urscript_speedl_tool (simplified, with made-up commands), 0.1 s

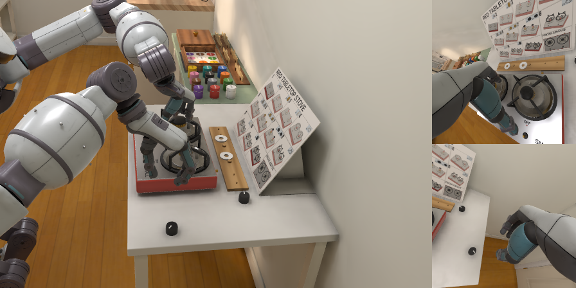R -72 605 810, 0 100 0, 98 0 -18, 43, tips 22 26 153, 33 90 154, 9 89 154. L -80 665 1151, -19 98 3, -60 -9 -79, 86, tips 21 14 152, 22 -130 153, 9 -55 93. Base. Camera 843, 4 53 84, 100 -8 0

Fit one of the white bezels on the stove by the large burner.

right: speedl(in_tool([0.000, 0.000, 0.000, 0.00, 0.00, 0.00]), a=5)
right: rq_move(164)
right: set_thumb([0.000, 0.000, 0.000])
right: set_index([0.000, 0.000, 0.000])
right: set_middle([0.000, 0.000, 0.000])
left: speedl(in_tool([-0.013, -0.055, -0.064, 0.00, 0.00, 0.00]), a=5)
left: rq_move(85)
left: set_thumb([-0.003, -0.078, 0.021])
left: set_index([0.001, 0.020, 0.007])
left: set_middle([0.000, 0.000, 0.000])
set_base([0.000, 0.000, 0.00])
